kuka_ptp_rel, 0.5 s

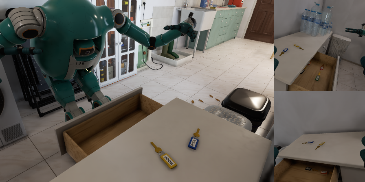R joints -10 40 62 142 -73 39 -109, 393 -383 395, 91 41 -7, 39 -90 -17, 126, tips 0 -75 146, 12 74 147, -12 74 147. L joints 42 58 33 97 -50 82 -131, 501 313 419, 28 -96 -7, -94 -29 19, 126, tips 0 75 145, 12 -74 147, -12 -74 147. Torso joints 277. Camera 955 -503 592, -57 65 -50, 73 68 6

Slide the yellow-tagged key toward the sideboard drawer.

R: PTP_REL {A1 2.10, A2 7.20, A3 -5.75, A4 -2.12, A5 -3.41, A6 -1.33, A7 3.66}
L: PTP_REL {A1 0.04, A2 -0.01, A3 -0.04, A4 -0.05, A5 0.01, A6 0.03, A7 -0.03}
